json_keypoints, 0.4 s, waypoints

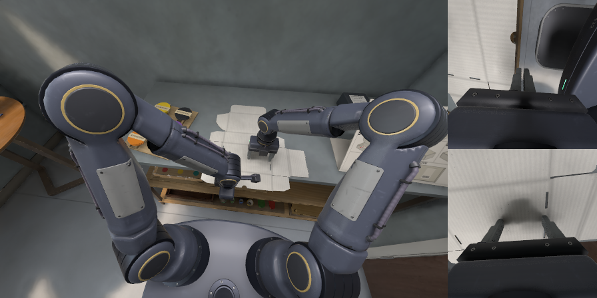R 457 -101 15, 0 0 -100, -1 -100 0, 82. L 289 23 21, 14 0 -99, -99 0 -14, 4. Base. Head 7 54. Camera 42 8 636, 58 7 -81, 12 -99 0
{"right": {"points": [456.7, -101.3, 134.8, 457.5, -50.2, 14.8, 456.7, -152.6, 14.8]}, "left": {"points": [272.9, 22.6, 140.3, 277.3, 22.6, 19.8, 301.6, 22.6, 23.2]}, "base": [0.0, 0.0, 0.000], "head": [0.121, 0.949]}

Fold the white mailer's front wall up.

{"right": {"points": [456.7, -102.2, 122.4, 456.9, -50.5, 2.6, 456.3, -152.8, 2.2]}, "left": {"points": [277.2, 22.6, 123.2, 280.2, 22.7, 2.4, 307.1, 22.7, 6.2]}, "base": [0.0, -0.1, 0.000], "head": [0.123, 0.949]}
